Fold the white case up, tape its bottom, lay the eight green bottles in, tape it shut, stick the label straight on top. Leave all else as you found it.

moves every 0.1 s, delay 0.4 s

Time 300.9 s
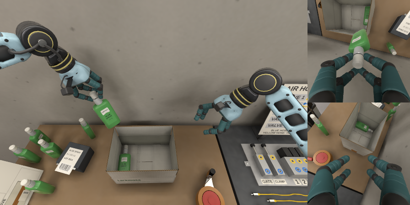C548 R554604325451587493461485591041t519472631i519528631m481528631r481472631e617584266 L458586344530595511405531493018t518516630i519482631m481495630r481505630e392535282 E500549

L570526490489532492500
L557533492488533492500
L536526494492524494500
L517514496496513496500
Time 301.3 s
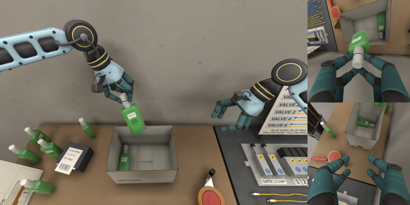C548 R566600324451586487474499596041t519472631i519528631m481528631r481472631e621577264 L486586340538592492409538518018t518516630i519482631m481495630r481505630e408536298 E500549

hold
L499500497
hold
hold
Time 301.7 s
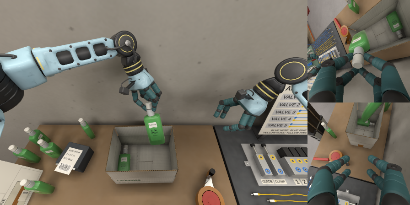C548 R566600324452587487474500597041t519472631i519528631m481528631r481472631e621577264 L504596337537587468423548541018t518516630i519482631m481495630r481505630e424544306 E500549

R500500499
L499500499t500481492i500533481
L498500499
L497500499
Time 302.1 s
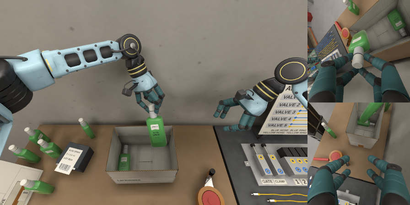C548 R566599324452587487474500597041t519472631i519528631m481528631r481472631e621577264 L505596337538587468424549543018t518516630i519482631m481495630r481505630e425544307 E500549

L497500499499500500500
hold
hold
hold
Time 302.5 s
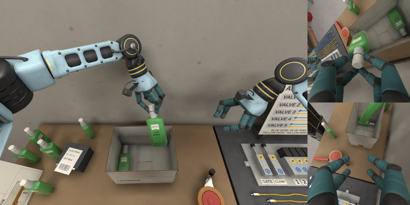C548 R566600324451586487474500597041t519472631i519528631m481528631r481472631e621577264 L504596337538587468424549543018t518516630i519482631m481495630r481505630e424544306 E500549

B498500500
B489499500
B476498499
R499498494500500500500 B469498499
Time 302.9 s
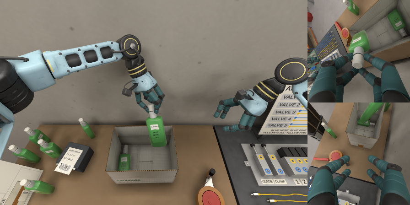C548 R566600324452587487474500597041t519472631i519528631m481528631r481472631e621577264 L504597338538587467424549542018t518516630i519482631m481495630r481505630e425545306 E500549

B474499499
hold
hold
hold
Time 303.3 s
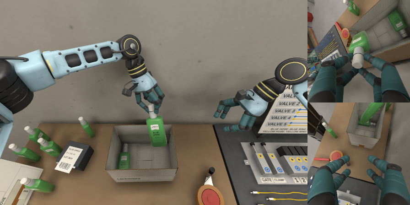C549 R566600322452586487474500597041t519472631i519528631m481528631r481472631e622577259 L504597336538586466424549542018t518516630i519482631m481495630r481505630e424544301 E500549

hold
hold
hold
hold
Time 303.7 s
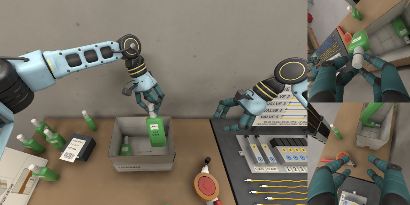C548 R566599325451586487474499597041t519472631i519528631m481528631r481472631e621578268 L504596339538587467424549543018t518516630i519482631m481495630r481505630e425545310 E500549

hold
hold
hold
R499500502
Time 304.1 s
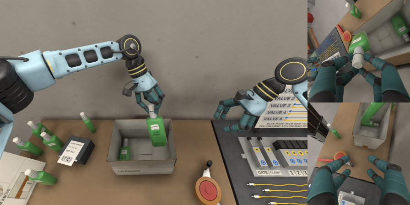C548 R566600323452586487474500597041t519472631i519528631m481528631r481472631e621577263 L504597337538587467424549542018t518516630i519482631m481495630r481505630e424544305 E500549

Li499533480
L499499496
L498513494
L497533494
